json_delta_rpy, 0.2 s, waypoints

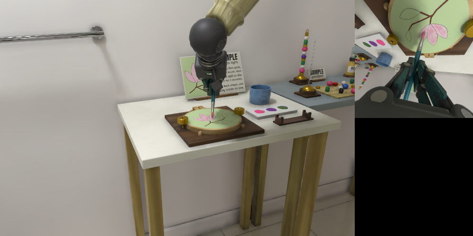R 730 -222 122, 37 -61 -70, 86 52 0, 11. Base. Camera 234 450 351, 65 -66 -37, -72 -69 -3

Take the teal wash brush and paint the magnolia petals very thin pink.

{"arm": {"position": {"x": -0.5, "y": 0.9, "z": 3.7}, "rotation": {"roll": 0.4, "pitch": 0.3, "yaw": 0.0}, "grip": 0.00}}
